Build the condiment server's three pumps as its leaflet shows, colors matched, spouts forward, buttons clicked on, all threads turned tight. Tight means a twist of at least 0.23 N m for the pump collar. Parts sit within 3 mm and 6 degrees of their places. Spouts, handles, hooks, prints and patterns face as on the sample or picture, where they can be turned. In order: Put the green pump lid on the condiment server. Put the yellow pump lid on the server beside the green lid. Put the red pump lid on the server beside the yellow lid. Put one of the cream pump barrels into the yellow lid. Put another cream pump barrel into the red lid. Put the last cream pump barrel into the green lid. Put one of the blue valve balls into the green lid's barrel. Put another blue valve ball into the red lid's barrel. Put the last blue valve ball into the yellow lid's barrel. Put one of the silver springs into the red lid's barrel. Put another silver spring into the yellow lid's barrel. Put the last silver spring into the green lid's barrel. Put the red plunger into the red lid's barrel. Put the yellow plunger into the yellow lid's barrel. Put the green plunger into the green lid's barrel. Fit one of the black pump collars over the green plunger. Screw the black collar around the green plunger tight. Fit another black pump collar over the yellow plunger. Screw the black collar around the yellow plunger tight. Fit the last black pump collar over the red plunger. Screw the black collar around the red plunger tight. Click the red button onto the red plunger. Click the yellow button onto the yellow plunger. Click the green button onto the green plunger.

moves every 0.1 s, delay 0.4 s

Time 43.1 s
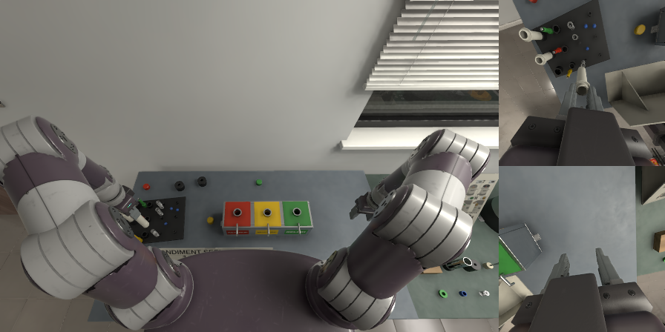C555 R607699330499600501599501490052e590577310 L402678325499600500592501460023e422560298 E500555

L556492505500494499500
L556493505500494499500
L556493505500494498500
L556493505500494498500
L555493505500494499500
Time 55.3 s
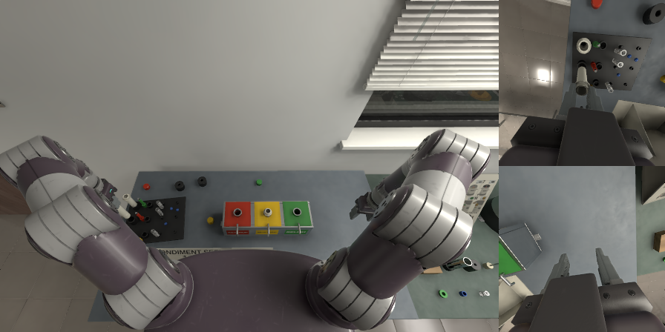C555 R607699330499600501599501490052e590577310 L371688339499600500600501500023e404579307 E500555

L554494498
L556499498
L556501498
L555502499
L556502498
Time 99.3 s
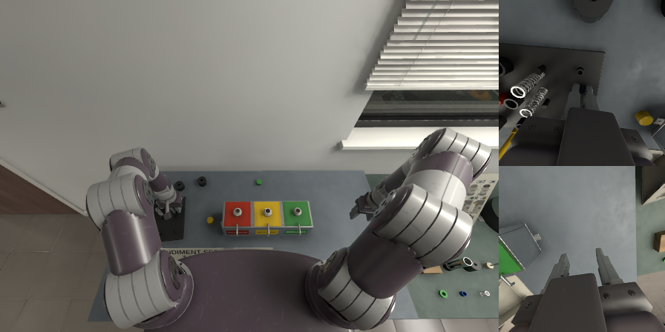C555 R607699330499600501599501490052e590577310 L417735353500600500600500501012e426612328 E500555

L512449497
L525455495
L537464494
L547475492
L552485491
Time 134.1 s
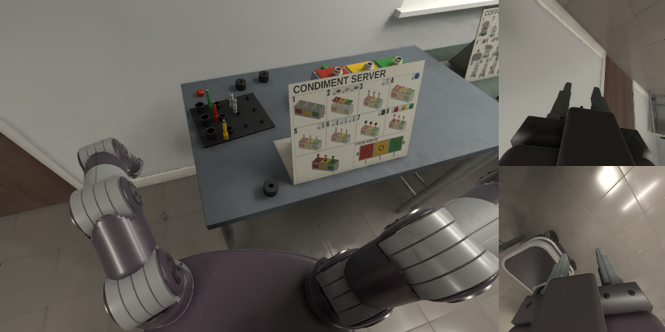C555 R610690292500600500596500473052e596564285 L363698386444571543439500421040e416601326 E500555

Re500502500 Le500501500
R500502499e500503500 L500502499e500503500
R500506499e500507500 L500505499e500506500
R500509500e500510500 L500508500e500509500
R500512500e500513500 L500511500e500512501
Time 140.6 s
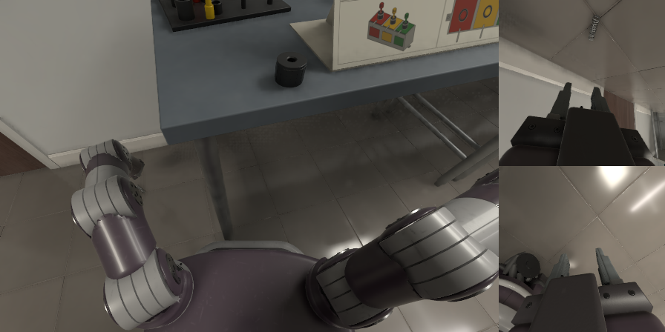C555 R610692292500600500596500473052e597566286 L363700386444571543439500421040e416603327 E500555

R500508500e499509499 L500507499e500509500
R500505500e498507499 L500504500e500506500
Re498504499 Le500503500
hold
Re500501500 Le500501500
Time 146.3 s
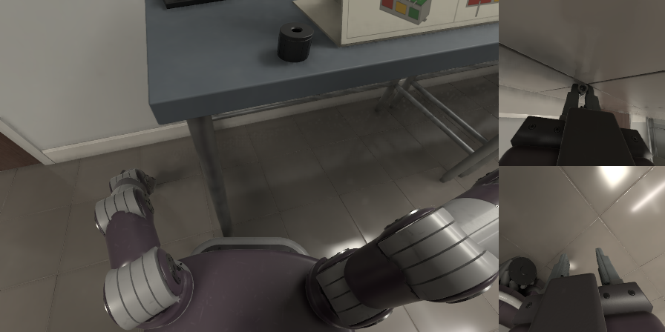C555 R610691292500600500596500473052e596565285 L363730384443571540442500418016e417633325 E500555

L500479500500500500500
L500470499
L500462499
L500458499
L499456500
L499457500
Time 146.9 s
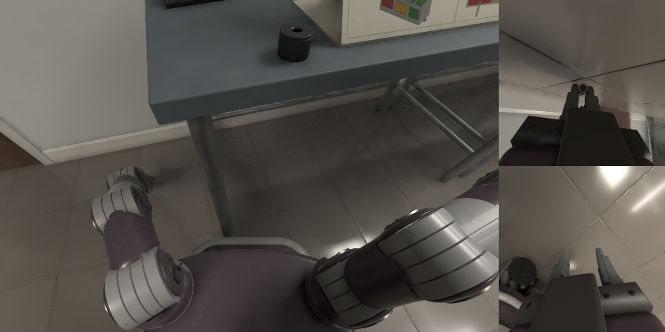C555 R610691292500600500596500473052e596565285 L364726384442570541442500418016e417628326 E500555

L500460500
L500465500
L500475500
L499485500
L499493500
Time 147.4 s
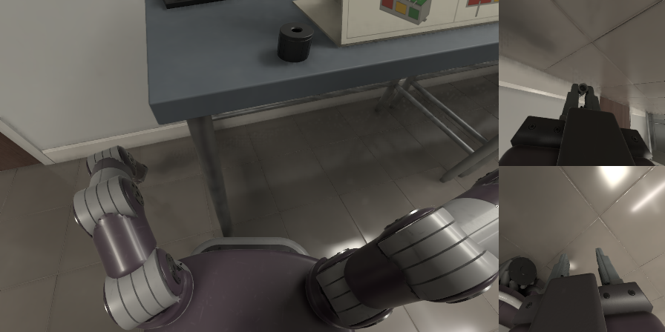C555 R610691292500600500596500473052e596565285 L363706384442570541442500419016e417606326 E500555

hold
hold
L500498500
R500498500 L500497500
R500495500e500495500 L500494500e499494501
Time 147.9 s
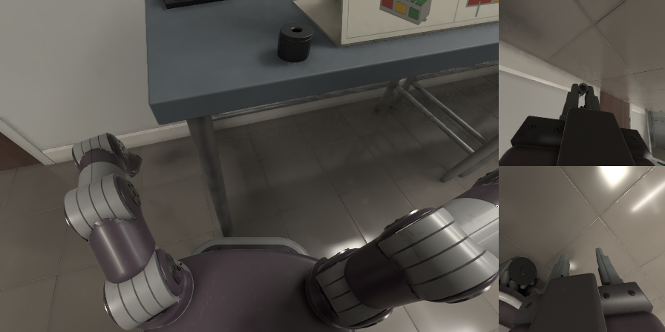C555 R610691292500600500596500473052e596565286 L363693384442571541442500418016e417596325 E500555

R500491500e500492500 L500491500e499491501
R500488500e501488500 L500488500e500488500
R500485500e501486500 L500486499e500486500
R500482500e501482500 L500481500e500482500
R500479500e500480500 L500479500e500480500
R500477499e499477499 L500476500e500477499
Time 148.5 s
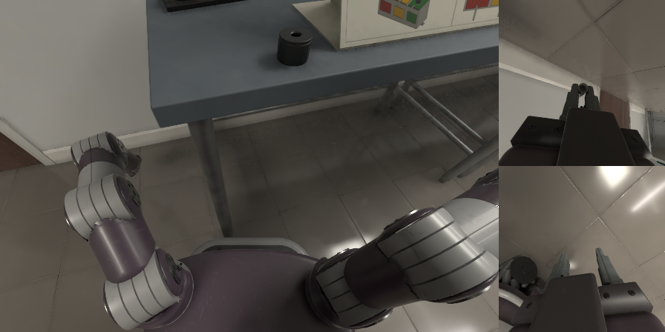C555 R610691292500600500596500473052e596564285 L363692384442571541442500418016e417595325 E500555

R500473499e498475499 L500473499e500474499
R500472500e498474499 L500472499e500473499
R500474500e499475500 L500474500e500475500
R500477500e500478500 L500477500e500478500
R500478500e500479500 L500478500e500479500
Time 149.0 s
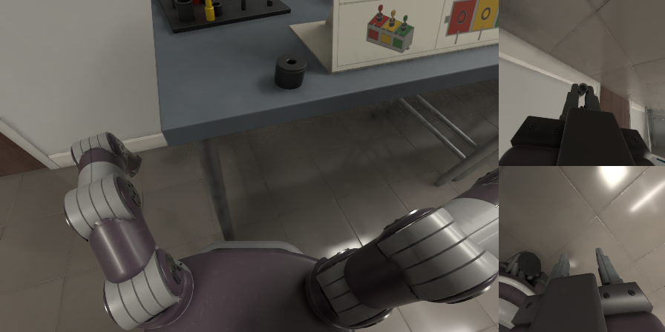C555 R610690292500600500596500473052e596565285 L363692384442571541442500418016e417595325 E500555

R500479500e500479500 L500478499e500479500
R500479499e500479500 L501478499e500479500
R500479499e501480500 L500479500e500480500
R500479500e500479500 L500479500e500480500
R499479500e500480500 L500479500e500480500
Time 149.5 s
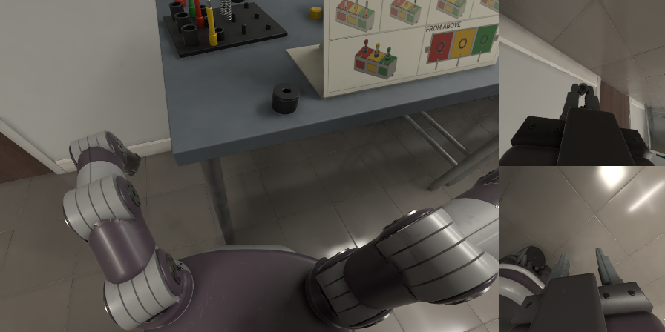C555 R610689292500600500596500473052e595563285 L363691384442571541442500418016e417594325 E500555

R500479500e500480500 L500478500e500479500
R500480499e501481500 L500480499e500480500
R500480499e501480500 L500480499e500480500
R500480500e501481501 L500479500e500480500
R500480500e500480501 L500479500e500480500
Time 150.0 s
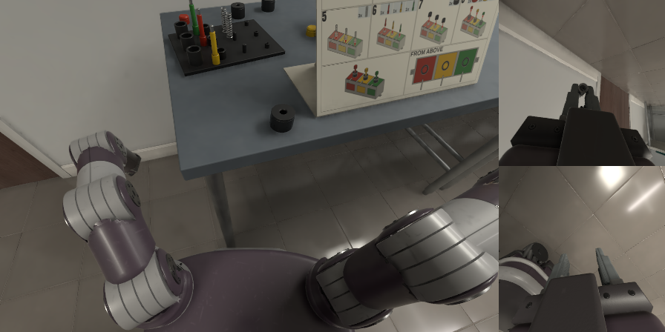C555 R610689292500600500596500473052e595562285 L363691384442571541442500418016e417593325 E500555

R500480500e500480500 L500479500e500480500
R500479499e500480500 L500479499e500480500
R500479500e500480500 L500480499e500480500
R500480500e500480500 L500479500e500480500
R500480500e500481500 L500480500e500481500
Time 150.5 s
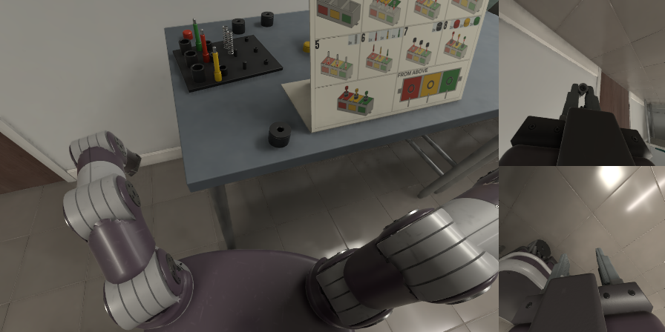C555 R610689292500600500596500473052e595564285 L363691384442571541442500418016e417594325 E500555

R500480499e500480500 L500479500e500480500
R500480499e500481500 L500480499e500481500
R500480499e500481500 L500479500e500480500
R500480500e500481500 L500479500e500481500
R500481500e500481500 L500480499e500481500
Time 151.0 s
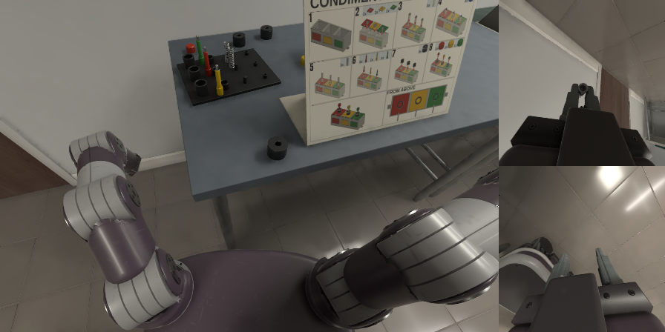C555 R610689292500600500596500473052e595562285 L363691384442571541442500418016e417593325 E500555

R500481500e500482500 L500481499e500482500
R500481499e500481500 L500481500e500482500
R500482499e501482500 L500481500e500483500
R500482500e501482500 L500482500e500482500
R500481500e500481500 L500481499e499482500
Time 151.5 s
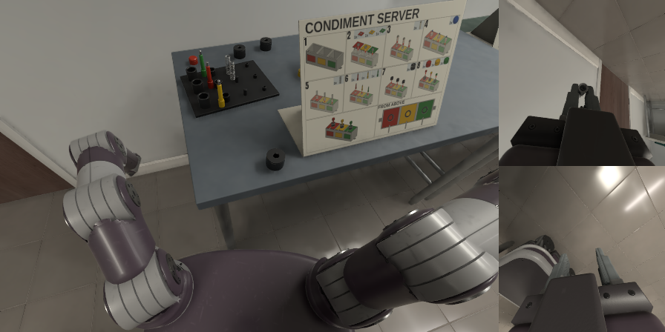C555 R610689292500600500596500473052e595563285 L364691384442571541442500418016e417594325 E500555

R500480500e499481500 L500480499e500481500
R500480499e499481500 L500479500e500481500
R500481499e500482500 L500481500e500482500
R500482500e501483500 L500482499e500483500
R500482500e500483500 L500482499e500482500
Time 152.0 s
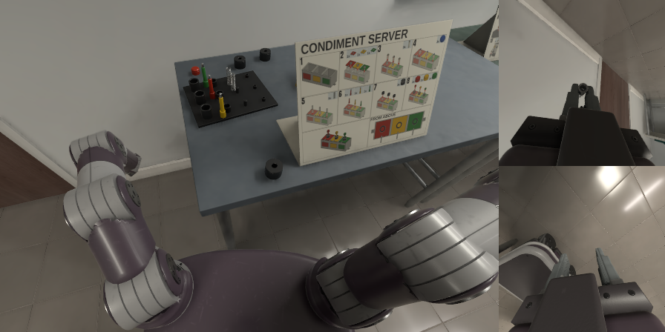C555 R610689292500600500596500473052e595563285 L364691384442571541442500418016e417594325 E500555

R501482499e500483500 L500481499e500482500
R501483499e501483500 L500482499e500483500
R500482500e500483500 L500482500e500483500
R500482500e500483500 L500483500e500484500
R500484499e501485501 L500484500e500485500
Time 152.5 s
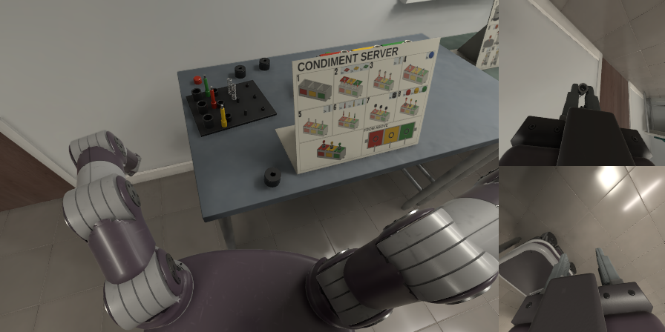C555 R610689292500600500596500473052e595562285 L364691384442571541442500418016e417593325 E500555

R500487499e502487501 L500485499e499486501
R500490500e503489502 L500489499e499489501
R500493500e502493501 L500493499e499493501
R500496499e501496501 L500496500e499497500
Re500499500
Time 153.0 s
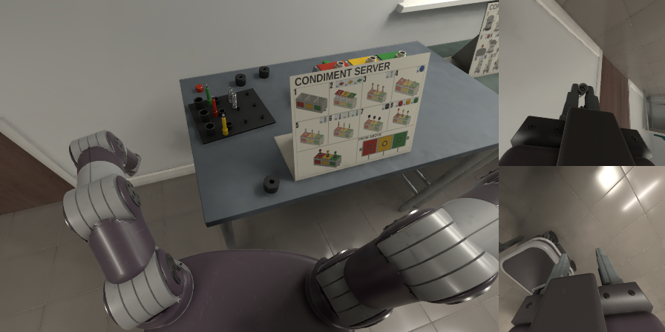C555 R610689292500600500596500473052e595563285 L363691384442571541442500418016e417594325 E500555

hold
hold
hold
hold
R500497500e500497500 L500496499e499497500
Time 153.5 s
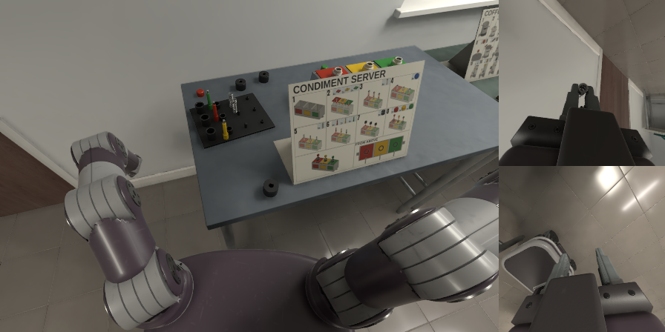C555 R610690292500600500596500473052e596565285 L364692384442571541442500418016e417595325 E500555

R500493500e499494500 L500493499e499494500
R500490499e500490500 L500489500e499491500
R499487499e500488500 L500487500e500488500
R500484499e499485500 L500483499e500485500
R500481500e498482499 L500481499e500482499
R500479500e497480499 L500478499e500481499
R500480499e498481499 L500479500e500481499
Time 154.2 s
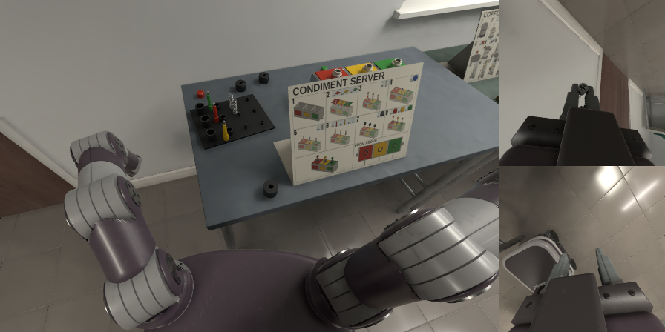C555 R610690292500600500596500473052e596564285 L364692384442571541442500418016e417595325 E500555

R500482499e500483500 L500482499e500483500
R500483500e501483500 L500483499e500484500
R500484500e501484501 L500483499e500484500
R500483499e500483500 L500482500e500484500
R501482499e499483499 L500482499e500483500
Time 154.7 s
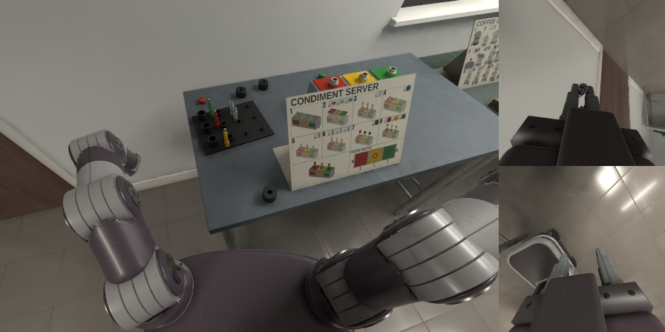C555 R610689292500600500596500473052e595562285 L364690384442571541442500418016e417592325 E500555

R500484499e500484500 L500484499e499485500
R500484499e500485500 L500484499e499485500
R500484500e500485500 L500484500e500485500
R500485500e500485500 L500485500e500486500
R500485499e500486500 L500485499e500486500
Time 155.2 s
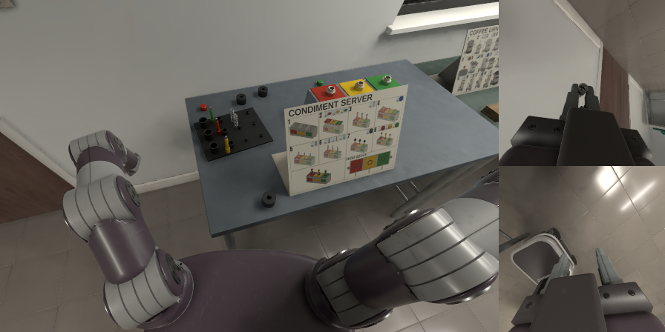C555 R610688292500600500596500473052e595563285 L364690384442571541442500418016e417593325 E500555

R500485499e500485500 L500484499e500485500
R500484499e500485500 L500484499e500485500
R500484499e500485500 L500484499e500485500
R500484499e500485500 L500484499e500485500
R500484500e500485500 L500483500e500484500
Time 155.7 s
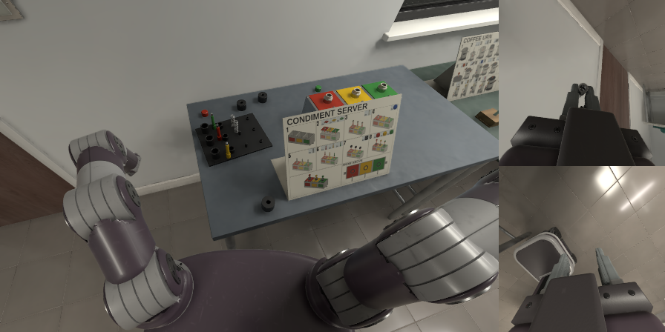C555 R610688292500600500596500473052e595563285 L364690384442571541442500418016e417593325 E500555

R500484500e500485500 L500483500e500485500
R500486499e501486500 L500486499e500486500
R500486499e501486500 L500485499e499486500
R500485499e500485500 L500484499e500485500
R500485499e500485500 L500484499e500485500
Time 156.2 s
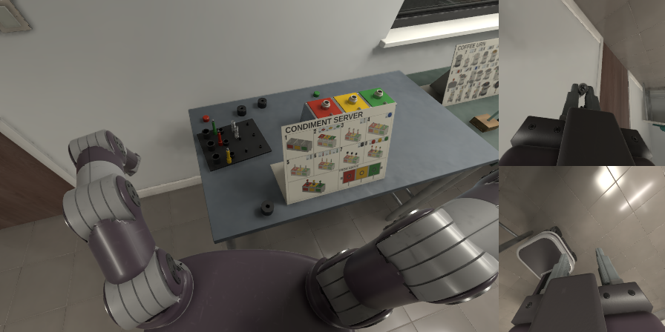C555 R610688292500600500596500473052e595562285 L364690384442571541442500418016e417592325 E500555

R500484499e500485500 L500485499e500486500
R500484499e499485500 L500484499e500485500
R500485500e500486500 L500484500e499485501
R500486499e500486501 L500485499e499485501
R500484499e500485500 L500484499e499485500
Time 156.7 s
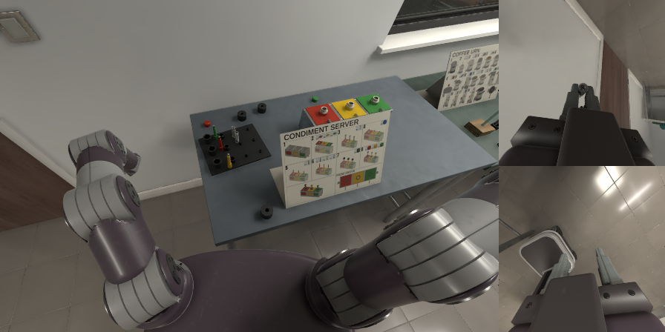C555 R610688292500600500596500473052e595562285 L364690384442571541442500418016e417592325 E500555

R500483499e500484500 L500483499e500485499
R500485499e501485501 L500485499e500486499
R500485499e500486501 L500485499e499486500
R500484500e499485500 L500484500e499484500
R500484500e500484501 L500483499e500484500
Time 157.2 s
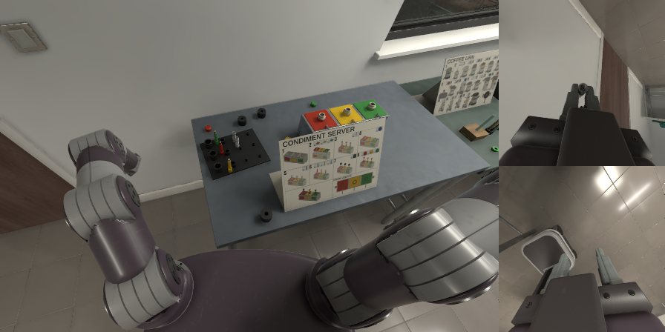C555 R610688292500600500596500473052e595563285 L363690384442571541442500418016e417593325 E500555

R500484499e501484501 L500483499e500484500
R500484499e501484501 L500484499e499485500
R500483499e499483500 L500483499e500484500
R500482499e499483499 L500482499e500484499
R500484499e499485500 L500484499e500485500
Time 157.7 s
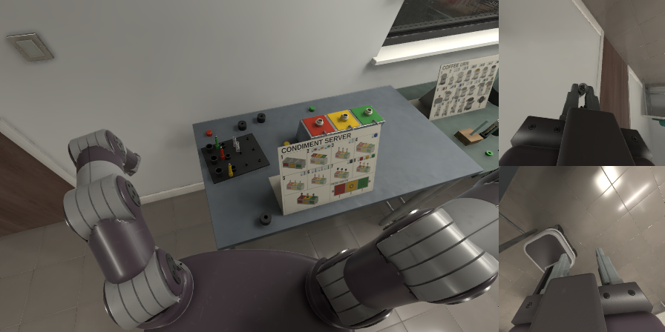C555 R610688292500600500596500473052e595562285 L363690384442571541442500418016e417592325 E500555

R500486499e500487500 L500486499e499486501
R500487499e501487501 L500486499e499487500
R500486499e501486501 L500485499e500487499
R500485499e500485501 L500484500e500486500
R500484499e500485500 L500484499e500485500
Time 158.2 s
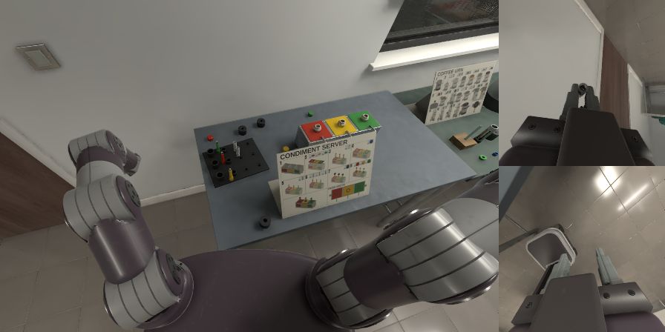C555 R610688292500600500596500473052e595563285 L363690384442571541442500418016e417593325 E500555

R500483499e499484500 L500483499e500484500
R500485499e500485501 L500484499e499485500
R500485499e500485501 L500485499e499485500
R500485499e500485501 L500485499e500486500
R500485499e500485501 L500484499e500486500
